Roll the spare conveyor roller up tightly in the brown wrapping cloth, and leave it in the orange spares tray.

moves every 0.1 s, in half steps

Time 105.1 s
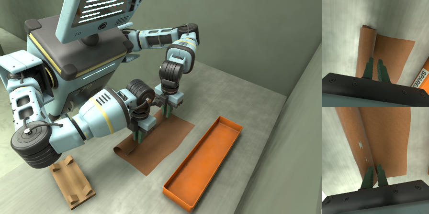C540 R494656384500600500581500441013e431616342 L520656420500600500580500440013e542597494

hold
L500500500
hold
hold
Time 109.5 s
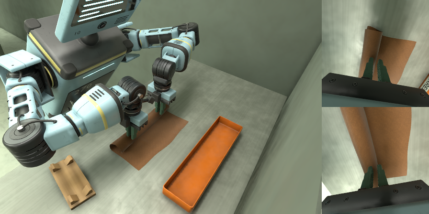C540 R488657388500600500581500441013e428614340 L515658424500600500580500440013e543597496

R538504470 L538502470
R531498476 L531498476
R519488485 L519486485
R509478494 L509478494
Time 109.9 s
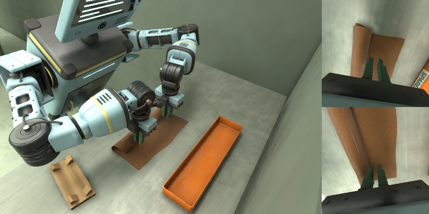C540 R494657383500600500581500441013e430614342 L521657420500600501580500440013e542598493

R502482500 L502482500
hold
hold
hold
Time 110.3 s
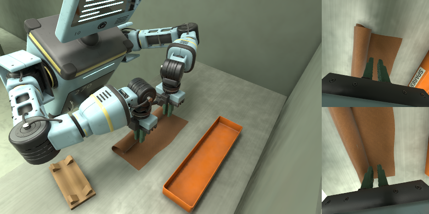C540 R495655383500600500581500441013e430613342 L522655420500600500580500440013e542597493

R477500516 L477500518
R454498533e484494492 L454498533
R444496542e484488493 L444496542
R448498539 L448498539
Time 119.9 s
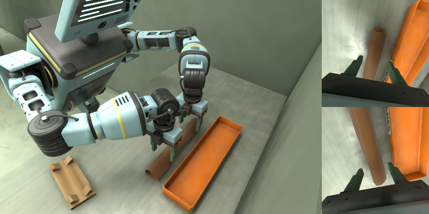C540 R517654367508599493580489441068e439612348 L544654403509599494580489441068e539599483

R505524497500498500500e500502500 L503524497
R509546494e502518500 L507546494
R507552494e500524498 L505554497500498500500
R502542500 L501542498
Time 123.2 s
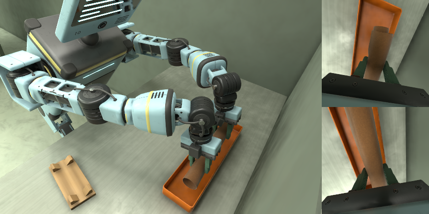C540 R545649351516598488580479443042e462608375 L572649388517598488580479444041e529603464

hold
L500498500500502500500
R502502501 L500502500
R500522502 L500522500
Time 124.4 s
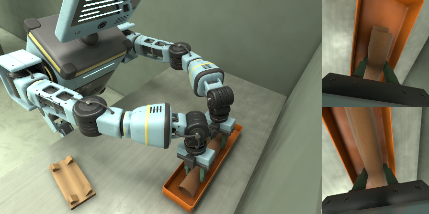C540 R545663352517598487580479443042e459615369 L571664389518598488579479443041e532610467

hold
hold
R500498500
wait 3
R500500500500500500513 L500502500500500500514
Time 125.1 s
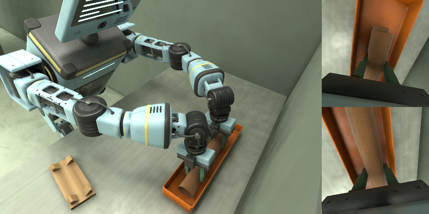C540 R544663352517598488580479443042e459615369 L571664389517598488579479443041e532610466

hold
hold
hold
L500498500
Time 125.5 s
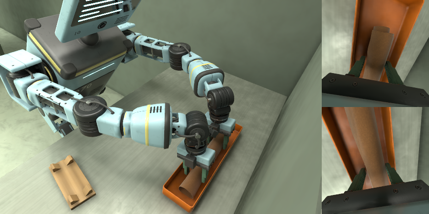C540 R545663352517598488580479443055e459615369 L571664389517598488579479443055e532610466

R497482503 L497480503
R493458506500502500500 L491456506
R488442509 L488440511
R484442510 L487440513
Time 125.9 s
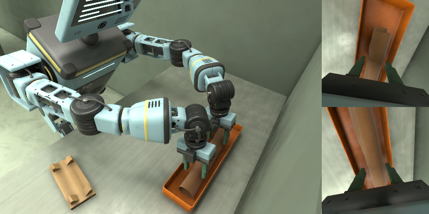C540 R543656353517598487579479443055e458611367 L570656390517598488579479443055e533606468

R469446516503500505500 L477444526503502505500
R448448523509500510500 L465450543509502510500
R430454527511500514500 L456452560511500514500
R421458529512502516500e455478457 L450456567512500516500
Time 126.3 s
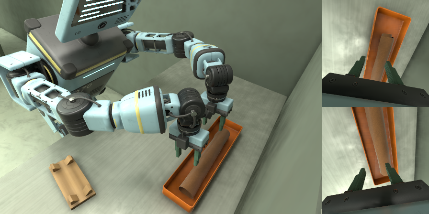C540 R533644357511599492580486442055e451606360 L563645398511599492580486442055e536599476

R417460532512502516500e457480459 L449458570512502516500
R419462531512502516500e459480464 L449460570512502516500
R443474522509500512500e475486479 L466472547509500512500
R475492508e492496494 L486492520
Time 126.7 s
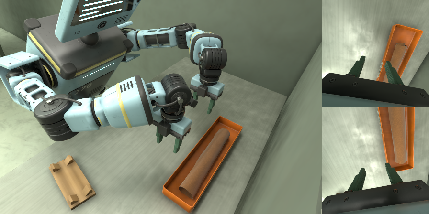C540 R517637363501600499580498440055e443603353 L553637411502600499580498441055e539594486

Re500502500
L500502500
hold
hold
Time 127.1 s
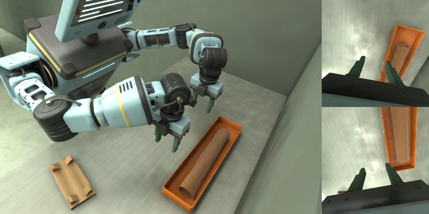C540 R517637363500600500580500441055e443603353 L553637411501600500580499441055e539594486

hold
hold
hold
hold
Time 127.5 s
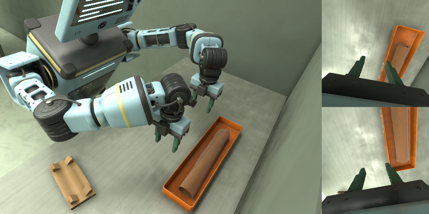C540 R517637363500600500580500441055e443603353 L553637411501600500580499441055e539594486

hold
hold
hold
hold
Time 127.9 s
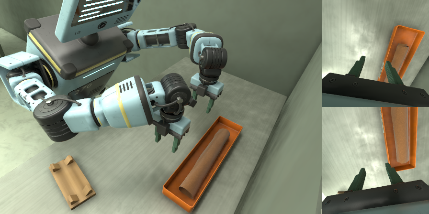C540 R517637363500600500580500441055e443603353 L553637411501600500580499441055e539594486

done
